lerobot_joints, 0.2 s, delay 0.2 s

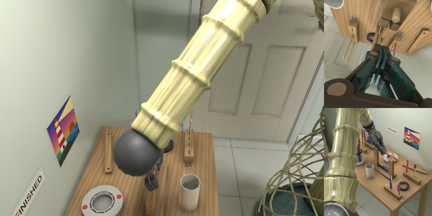R joints 122 -16 7 75 -28 -81 147, 796 -126 187, -33 -62 -72, 89 -46 -1, 0. Torso joints 644. Base. Camera 952 330 691, -30 -74 -60, -93 38 0
{"j1.pos": 121.7, "j2.pos": -15.6, "j3.pos": 6.7, "j4.pos": 74.8, "j5.pos": -28.2, "j6.pos": -80.5, "j7.pos": 147.2, "grip.pos": 0, "t1.pos": 643.5, "forward.pos": 0.0, "left.pos": 0.0, "turn_left.pos": 0.0}

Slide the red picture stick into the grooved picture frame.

{"j1.pos": 120.2, "j2.pos": -15.9, "j3.pos": 6.2, "j4.pos": 74.3, "j5.pos": -28.4, "j6.pos": -80.0, "j7.pos": 147.8, "grip.pos": 34, "t1.pos": 642.6, "forward.pos": 0.0, "left.pos": 0.0, "turn_left.pos": 0.0}
